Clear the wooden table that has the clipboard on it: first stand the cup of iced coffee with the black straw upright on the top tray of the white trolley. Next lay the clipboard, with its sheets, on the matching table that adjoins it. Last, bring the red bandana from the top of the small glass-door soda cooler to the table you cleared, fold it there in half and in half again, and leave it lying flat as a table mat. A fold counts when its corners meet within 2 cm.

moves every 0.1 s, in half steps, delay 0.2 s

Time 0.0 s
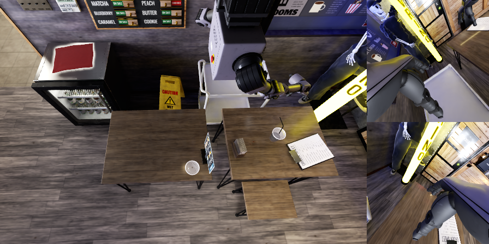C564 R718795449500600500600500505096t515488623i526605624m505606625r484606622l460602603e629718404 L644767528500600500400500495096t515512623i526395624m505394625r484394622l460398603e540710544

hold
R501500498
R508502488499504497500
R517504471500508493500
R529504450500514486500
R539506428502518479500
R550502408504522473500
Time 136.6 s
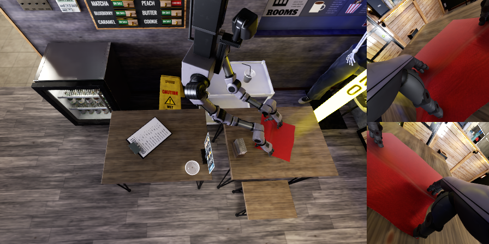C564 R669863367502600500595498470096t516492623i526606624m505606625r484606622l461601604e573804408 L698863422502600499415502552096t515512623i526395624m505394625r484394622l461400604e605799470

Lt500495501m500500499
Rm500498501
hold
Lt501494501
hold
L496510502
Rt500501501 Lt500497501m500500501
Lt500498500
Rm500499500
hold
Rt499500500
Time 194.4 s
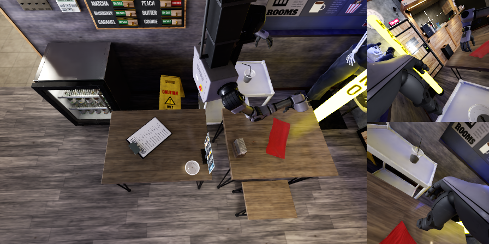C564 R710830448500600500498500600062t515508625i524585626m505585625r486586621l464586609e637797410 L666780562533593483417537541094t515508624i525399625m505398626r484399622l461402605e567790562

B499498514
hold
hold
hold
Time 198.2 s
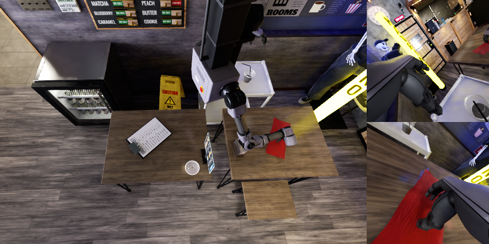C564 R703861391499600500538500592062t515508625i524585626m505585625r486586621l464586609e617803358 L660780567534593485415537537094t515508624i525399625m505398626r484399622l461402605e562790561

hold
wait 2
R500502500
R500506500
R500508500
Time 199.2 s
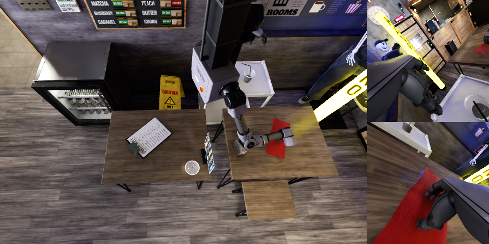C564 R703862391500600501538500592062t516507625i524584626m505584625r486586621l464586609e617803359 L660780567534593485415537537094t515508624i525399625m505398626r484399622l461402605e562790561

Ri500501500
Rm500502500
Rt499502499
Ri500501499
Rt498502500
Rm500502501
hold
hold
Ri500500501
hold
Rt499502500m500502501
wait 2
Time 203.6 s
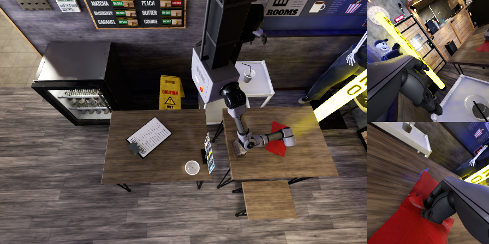C564 R704862391501600501538499592001t515532624i520548625m505549625r489548622l472548610e617803358 L660780567534593485415537537094t515508624i525399625m505398626r484399622l461402605e562790561

Rt503529488m500491496
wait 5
R497510498
hold
hold
R494488498
R494466498
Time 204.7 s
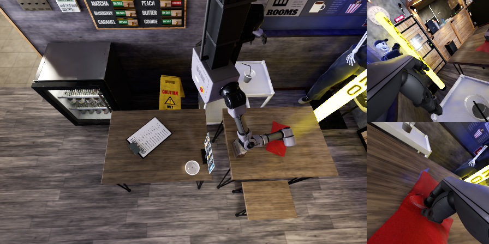C564 R704862391501600501538499593000t515534624i521549625m505548625r489548622l472548610e617803358 L660780567534593485415537537094t515508624i525399625m505398626r484399622l461402605e562790561

R498450499i499483492
R501448498t503529488
R502466501
R499488502m500490495
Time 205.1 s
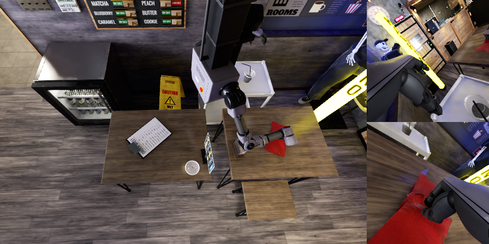C564 R703855391501600501538499592000t515534624i521549625m505549626r489548622l472548610e617801354 L660780567534593485415537537094t515508624i525399625m505398626r484399622l461402605e562790561

hold
R500500500
hold
hold
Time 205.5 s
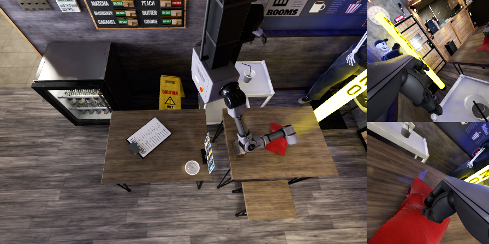C564 R703852391500600501538499592000t515534624i521549625m505549626r489548622l472548610e617800353 L660780567534593485415537537094t515508624i525399625m505398626r484399622l461402605e562790561

hold
R501500498
hold
hold
hold
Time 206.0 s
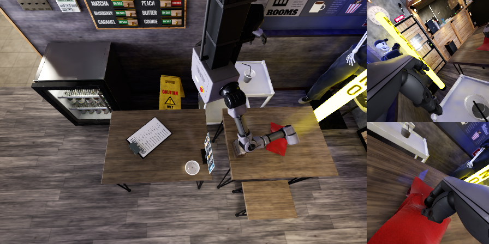C564 R703852391500600501538499592000t515534624i521549625m505549626r489548622l472548610e617800353 L660780567534593485415537537094t515508624i525399625m505398626r484399622l461402605e562790561

R500484500499500502500
R499466497496500502500
R497446493493500503500
R497436491491500503500
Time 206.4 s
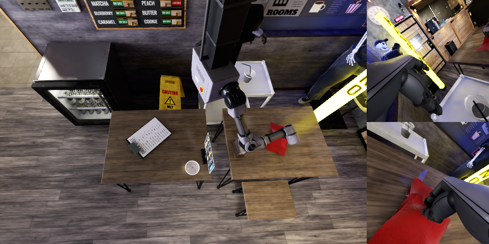C564 R703849390500600500538500592000t515534624i521549625m505549626r489548622l472548610e617799352 L660780567534593485415537537094t515508624i525399625m505398626r484399622l461402605e562790561

R495428489489500505500
R496426488489500505500
R492428480489500505500
R489432471487500505500
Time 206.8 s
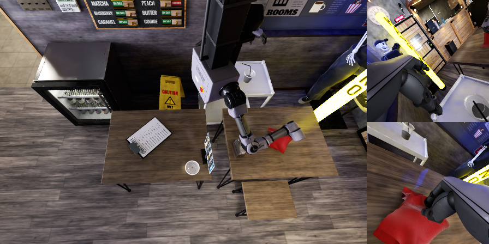C564 R702835388497600493538508592000t515534624i521549625m505549626r489548622l472548610e619794347 L660780567534593485415537537094t515508624i525399625m505398626r484399622l461402605e562790561

R485438461483500508500
R483442454483500508500
R478452447482500509500
R475468440482500509500
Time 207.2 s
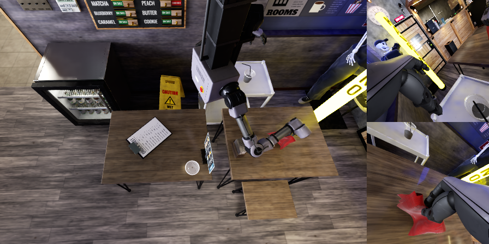C564 R699822380493598482538519591000t515534624i521549625m505549626r489548622l472548610e621784338 L660780567534593485415537537094t515508624i525399625m505398626r484399622l461402605e562790561

R474484439483500508500
R475494440484500506500
R480502450487500505500
R487504462489500505500
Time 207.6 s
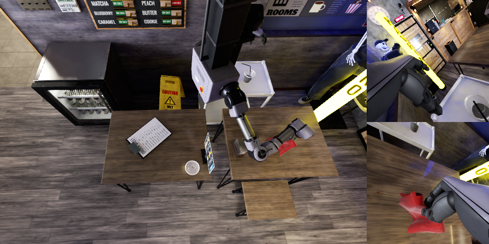C564 R693817367488595470536533587000t515534624i521549625m505549626r489548622l472548610e619771327 L660780567534593485415537537094t515508624i525399625m505398626r484399622l461402605e562790561

R492502480
R497500493
hold
hold
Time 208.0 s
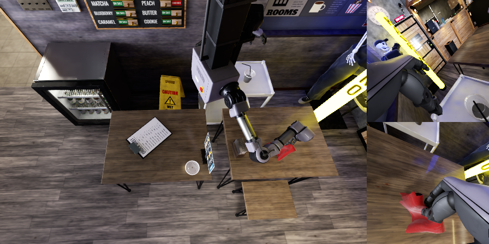C564 R691818362486593465535537586000t515534624i521549625m505549626r489548622l472548610e618765324 L660780567534593485415537537094t515508624i525399625m505398626r484399622l461402605e562790561

hold
hold
hold
hold
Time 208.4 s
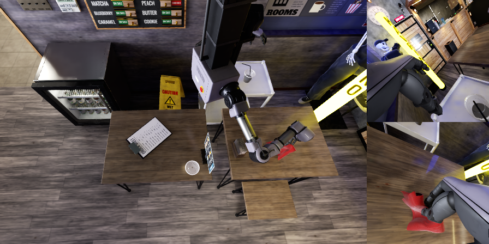C564 R691818362486593466536537586000t515534624i521549625m505549626r489548622l472548610e618765324 L660780567534593485415537537094t515508624i525399625m505398626r484399622l461402605e562790561

hold
hold
hold
hold
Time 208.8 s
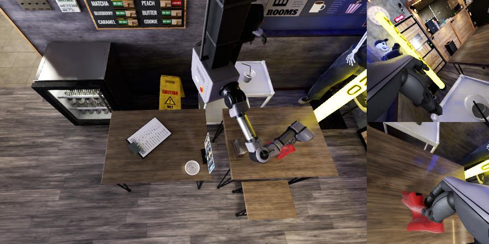C564 R691818362486593466536537586000t515534624i521549625m505549626r489548622l472548610e618765324 L660780567534593485415537537094t515508624i525399625m505398626r484399622l461402605e562790561

hold
hold
hold
hold
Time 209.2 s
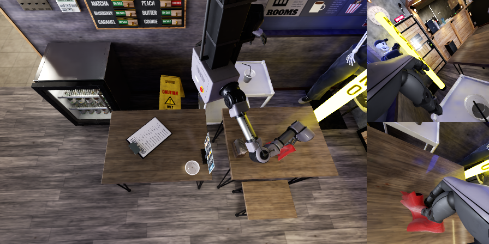C564 R691818362486593466536537586000t515534624i521549625m505549626r489548622l472548610e618765324 L660780567534593485415537537094t515508624i525399625m505398626r484399622l461402605e562790561

hold
hold
hold
hold
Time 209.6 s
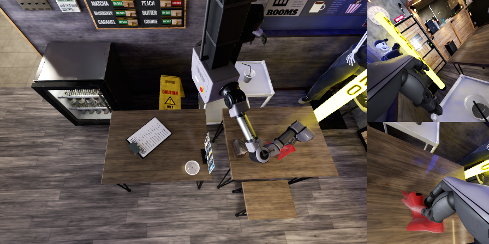C564 R691818362486593466536537586000t515534624i521549625m505549626r489548622l472548610e618765324 L660780567534593485415537537094t515508624i525399625m505398626r484399622l461402605e562790561

hold
R500514500497500501500
R501530503496500502500
R504546512496500502500
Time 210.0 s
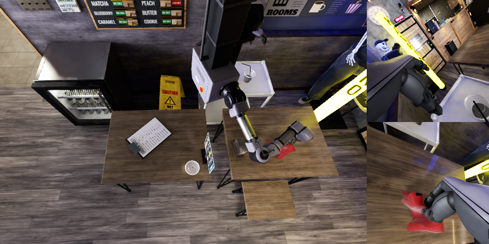C564 R692818362486593465535538585000t515534624i521549625m505549626r489548622l472548610e618767325 L660780567534593485415537537094t515508624i525399625m505398626r484399622l461402605e562790561

R509552523494500501500
R514552536
R517546546
R520540552500500500500
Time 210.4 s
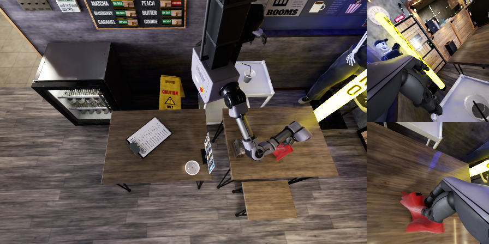C564 R693829366484591463535541584000t515534624i521549625m505549626r489548622l472548610e619785337 L660780567534593485415537537094t515508624i525399625m505398626r484399622l461402605e562790561

R522540553
R522540553501500498500
R522540556
R522538556501498498500
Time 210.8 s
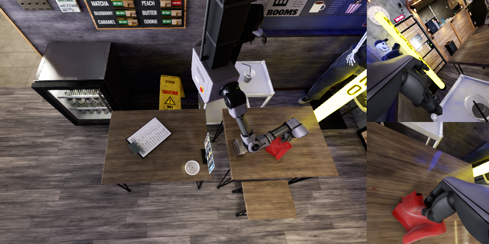C564 R698838378484592463535540585000t515534624i521549625m505549626r489548622l472548610e623799356 L660780567534593485415537537094t515508624i525399625m505398626r484399622l461402605e562790561

R523538559503498499500
R523540559504500498500
R522538556
R522536556502500497500
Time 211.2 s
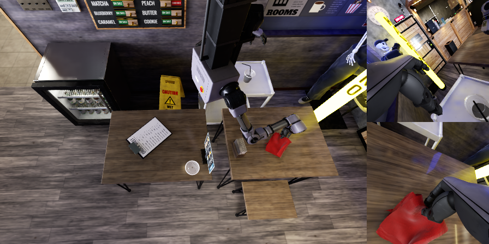C564 R702845389485592465535538586000t515534624i521549625m505549626r489548622l472548610e626804372 L660780567534593485415537537094t515508624i525399625m505398626r484399622l461402605e562790561

R523534559504500498500
R521526555
R520520550504500498500
R521516548
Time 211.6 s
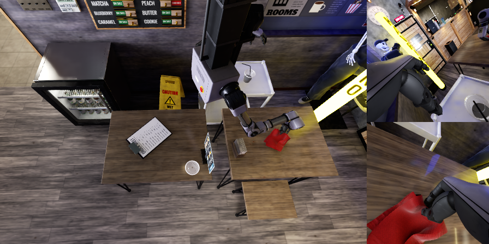C564 R707852400485593467535536586000t515534624i521549625m505549626r489548622l472548610e629805385 L660780567534593485415537537094t515508624i525399625m505398626r484399622l461402605e562790561

R521516548
R520512550502500497500
R520512550504500498500
R518514548
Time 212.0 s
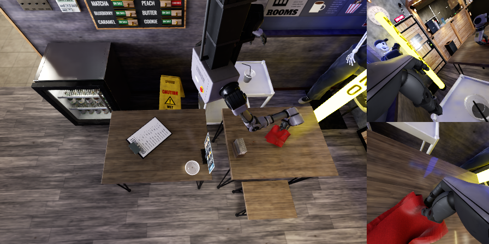C564 R711855410487594469536534587000t515534624i521549625m505549626r489548622l472548610e633804394 L660780567534593485415537537094t515508624i525399625m505398626r484399622l461402605e562790561

R519512547503500499500
R518510541502500497500
R513508531
R506504516501500498500
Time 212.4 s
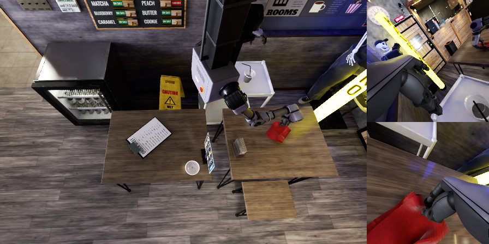C564 R715858420487595471536532588000t515534624i521549625m505549626r489548622l472548610e636801402 L660780567534593485415537537094t515508624i525399625m505398626r484399622l461402605e562790561

hold
hold
hold
R504506508507500497500
R508512517511500495500
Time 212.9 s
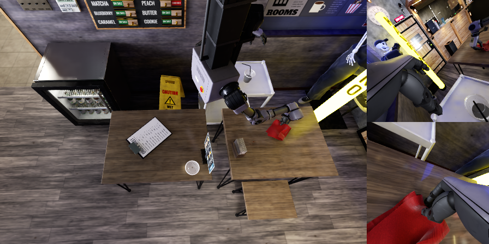C564 R716858422488595471536531588000t515534624i521549625m505549626r489548622l472548610e637800404 L660780567534593485415537537094t515508624i525399625m505398626r484399622l461402605e562790561

R505510513509500497500
hold
hold
hold
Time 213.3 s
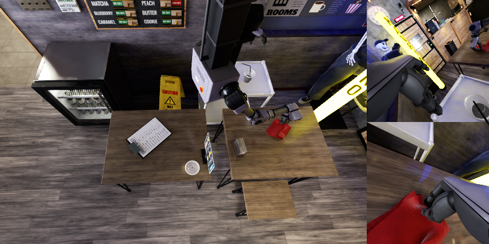C564 R717860425490597476537526589000t515534624i521549625m505549626r489548622l472548610e637800403 L660780567534593485415537537094t515508624i525399625m505398626r484399622l461402605e562790561

Rt503527489i499484493m500491495r500500499l500501500
Rt502515495i500496498m500502498r499508500l498508501
Rt500496500i501515501m500516501r498524502l496521501
Rt500485500i502524501m500527501r498525501l495523500
Rt500481501i502524500m500521500r499515499
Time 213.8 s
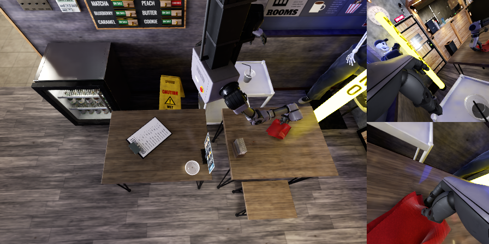C564 R717860425490597477537526589001t515534624i521550625m505552626r489553622l471553610e637800403 L660780567534593485415537537094t515508624i525399625m505398626r484399622l461402605e562790561

Rt500487501i501515499r499507498
Rl499505499
Ri500501499m500501499
Rt500501500
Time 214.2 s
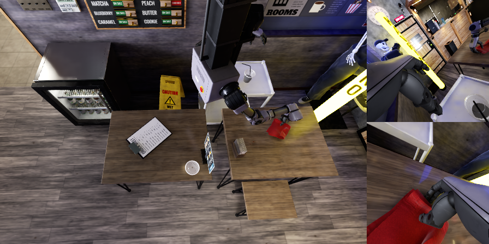C564 R717860425490597476537526589042t515518624i523575626m505575626r487574622l466573610e637800403 L660780567534593485415537537094t515508624i525399625m505398626r484399622l461402605e562790561

Rt500501500
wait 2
R503496507504500498500t500498500i500502500m500502500r500503500l500502500
R504490512507500497500t500494500i501506500m500506500r499506500l499505500
R506478516511500495500t500491500i501509500m500509500r499509500l499506500
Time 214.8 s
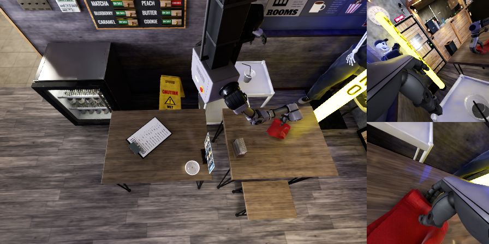C564 R717860425490597477537525589042t515518625i523575625m505575625r487575622l466576609e637800403 L660780567534593485415537537094t515508624i525399625m505398626r484399622l461402605e562790561

R508468517513500495500t500490500i501509500m500510500r499509500l499507501
R505454513513500495500m500506500
R502444508512502496500i500503500
R495440504509510497500l500502499
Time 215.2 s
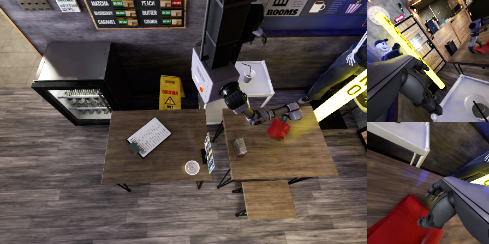C564 R719855428494599484538517591062t515509625i524585625m505586625r486586622l464585610e636801401 L660780567534593485415537537094t515508624i525399625m505398626r484399622l461402605e562790561

R491440499503522499500
R486444495499530502500
R485444497495534504500l500501500
R485446494495536504500
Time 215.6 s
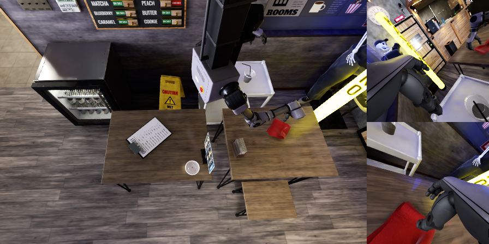C564 R718843429494599489547512587066t515506625i524587625m505587625r486587622l464587609e633804399 L660780567534593485415537537094t515508624i525399625m505398626r484399622l461402605e562790561

R485446494495536504500
R486456495495530504500
R489468498498522503500
R494482498499512502500
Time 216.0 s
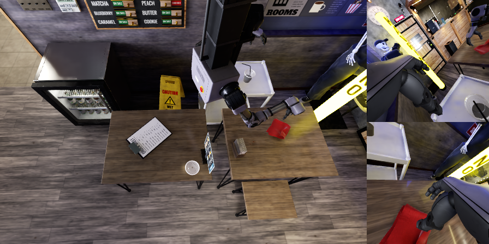C564 R714831428489599488567516572066t515506625i524587625m505587625r486587622l463588609e630805401 L660780567534593485415537537094t515508624i525399625m505398626r484399622l461402605e562790561

hold
hold
hold
hold
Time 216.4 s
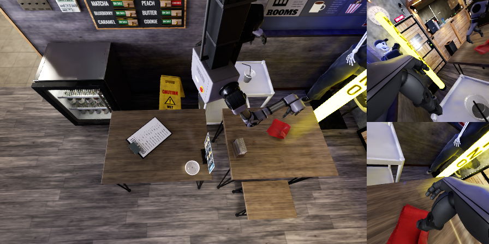C564 R713828427487598488572517567066t515506625i524587625m505587625r486587622l463588609e630805401 L660780567534593485415537537094t515508624i525399625m505398626r484399622l461402605e562790561

R500492500e502490501 L500490500e500490500
R500476500e502474501 L500476500e500476500
R502458501e502460501 L500458500e500460500
R502448501e503454502 L500448500e503454502
R500446500e503454502 L500444500e503452502
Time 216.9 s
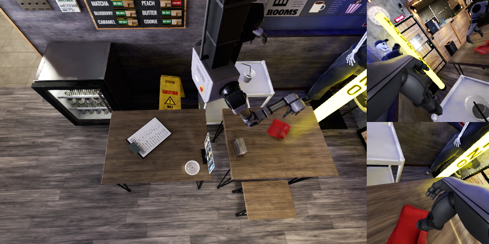C564 R713825427487598488572517567066t515506625i524587625m505587625r486587622l463588609e630801402 L660777567534593485415537537094t515508624i525399625m505398626r484399622l461402605e562786562

R500454500e502456501 L502454501e502456501
R500456500e500456500 L500458500e500456500
R500456500e500456500 L500458500e498456499
R500464500e497458501 L500464500e497460498
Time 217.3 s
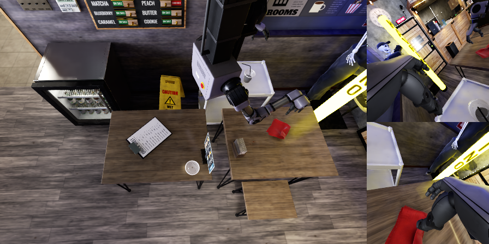C564 R713814428487598488572517567066t515506625i524587625m505587625r486587622l463588609e630792402 L660766567534593485415537537094t515508624i525399625m505398626r484399622l461402605e562776562

R500480500e496468499 L500478500e495470497
hold
hold
hold
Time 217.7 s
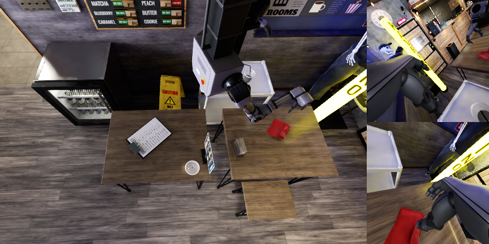C564 R713808428487598488572517567066t515506625i524587625m505587625r486587622l463588609e630785402 L660760567534593485415537537094t515508624i525399625m505398626r484399622l461402605e561770561

hold
R499498497500502500500m500501500r500501500
R495506489501510498500t500496500i500504500m500504500r500504500l499503499
R493516478499518497500t500495500i500505500m500505500r500505500l499504499
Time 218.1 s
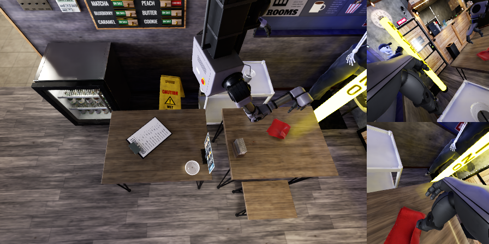C564 R713808428487598488572517567066t515506625i524587625m505587625r486587622l463588609e630785401 L660760567534593485415537537094t515508624i525399625m505398626r484399622l461402605e562770561

R486528467501528496500
R482534459502536494500r500502500
R480538455503538492500
R483538454503540492500
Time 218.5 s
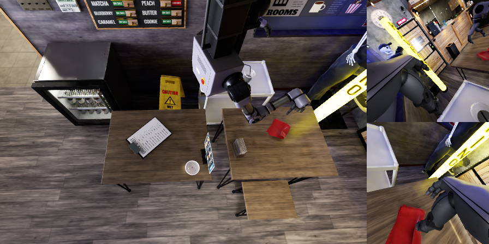C564 R711812423488599490582515555075t515502625i525592625m505592625r485592622l463592608e623790397 L660760567534593485415537537094t515508624i525399625m505398626r484399622l461402605e562770561

R483538454502540494500
R481536456500538493500
R481538456500540493500
R481538456502540494500
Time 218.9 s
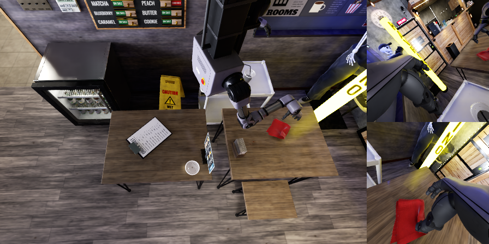C564 R707820414491599495595510530075t515501625i525592625m505592625r485592622l463592608e613794390 L660760567534593485415537537094t515508624i525399625m505398626r484399622l461402605e562770561

R483538454503540492500
R483536454501538491500
R481538456500538493500
R484542460502538494500
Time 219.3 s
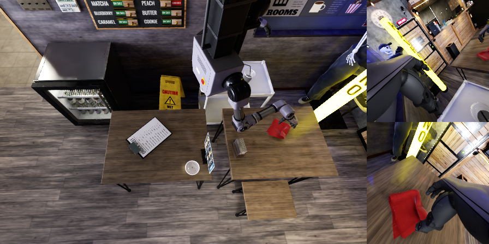C564 R704828404495600499600505502075t515501625i525592625m505592625r485592622l463592608e604796385 L660760567534593485415537537094t515508624i525399625m505398626r484399622l461402605e562770561

R486546467502532494500
R491550474501522496500
R497558483498512499500
R501562491
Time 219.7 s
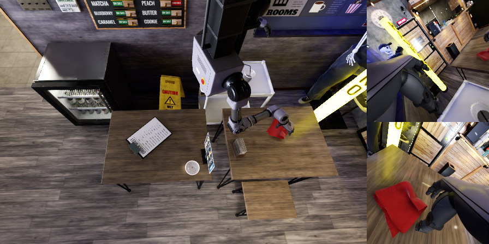C564 R701836397500600500598501478075t515501625i525592625m505592625r485592622l463592608e597797383 L660760567534593485415537537094t515508624i525399625m505398626r484399622l461402605e562770561

R502554497
R501542498
R501522498501500498500
R502508501
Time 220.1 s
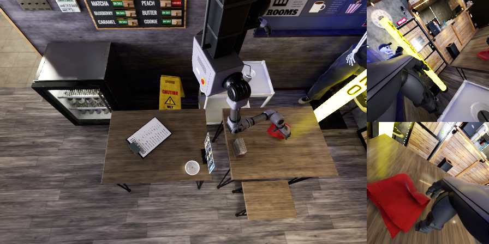C564 R701848395500600500597500475075t515501625i525592625m505592625r485592622l463592608e597798385 L660760567534593485415537537094t515508624i525399625m505398626r484399622l461402605e562770561

hold
hold
R500498500
hold
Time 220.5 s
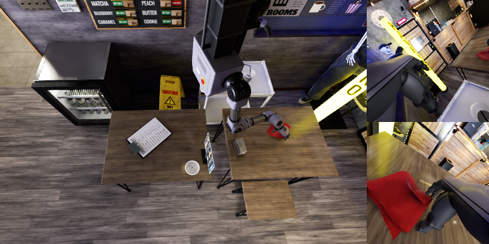C564 R701850395500600500597500475075t515501625i525592625m505592625r485592622l463592608e597798385 L660760567534593485415537537094t515508624i525399625m505398626r484399622l461402605e562770561

R497500501499504502500t500503500i500495500m500496500r500497500l501497501
R492500504497514501500t500506500i499492500m500493500r501493500l501494501
R487500508497524501500t500509500i499490500m500490500r501491500l502491501
R481502511497534501500t500510500i499490500m500490500r501490500l502491500
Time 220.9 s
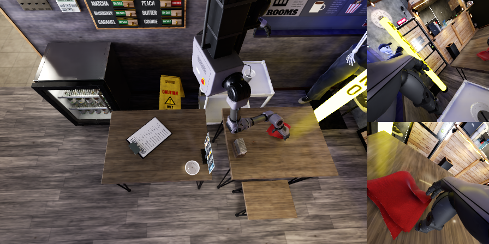C564 R700850395500600499596500471069t515504625i524587625m505588625r485589622l463588609e597798386 L660760567534593485415537537094t515508624i525399625m505398626r484399622l461402605e562770561

R478502511497540501500t500510500i499489500m500489500r501490500l502491500
R477502513494540501500t500510500i499494500m500489500r501489500l502491500
R478502511494540501500t500509500i500495500m500495500r500495500l501495500
R478502511494540501500t500503500i500496500m500497500r500496500l501496500
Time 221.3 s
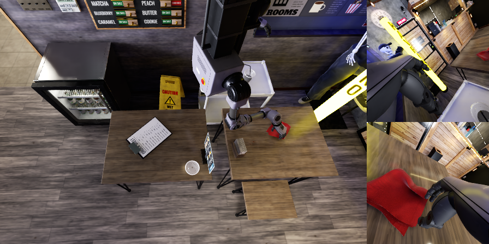C564 R696850397499600497585499447043t515516625i523575625m505575625r487576622l466576609e595799394 L660760567534593485415537537094t515508624i525399625m505398626r484399622l461402605e562770561

R478502511496540502500t500503500r500498500
R478502511496540502500t501506499i500497500m500497500
R481504511494538501500t500501500i500499500m500499500
R483508510496534499500t500501500i500501500
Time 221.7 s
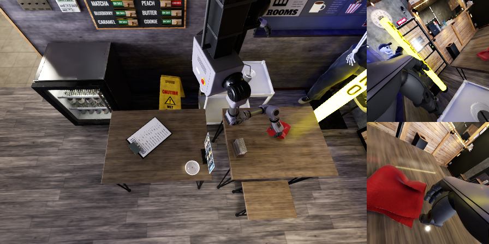C564 R691851400497600495566498425034t515522624i523571625m505571625r487572622l467572609e596798402 L660760567534593485415537537094t515508624i525399625m505398626r484399622l461402605e562770561

R488516507497524501500t500499500i500501500
R492522502
R496524499
R497522501
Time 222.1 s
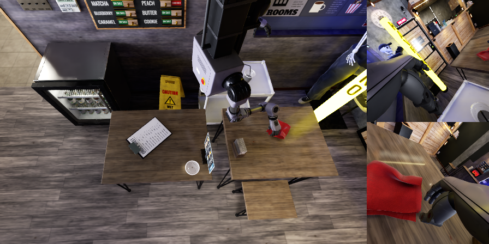C564 R689853401496600493552496415033t515523624i523571625m505571625r487572622l467572609e598797406 L660760567534593485415537537094t515508624i525399625m505398626r484399622l461402605e562770561

R499516502
hold
hold
hold
